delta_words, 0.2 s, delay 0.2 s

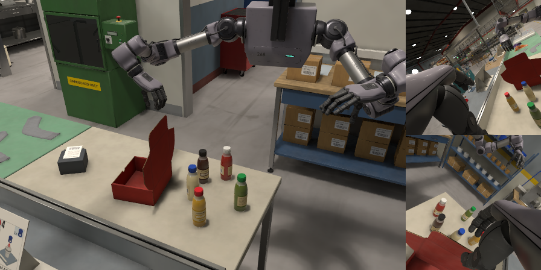R -199 551 1245, 0 100 0, 95 0 -30, 38, tips 15 20 124, 23 73 126, 5 73 125, -13 74 122, -34 75 109. L 424 464 961, -45 89 3, 89 44 13, 96, tips 15 12 123, 26 -105 124, 5 -106 125, -16 -106 122, -40 -102 103. Base. Camera 966, 0 49 87, 100 1 0

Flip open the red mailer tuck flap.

R right 0 tipaway 0 close 1t499501500i500500499m500499500r500500500l500500500 L right 0 tipaway 0i500500500m500500500 B494496520
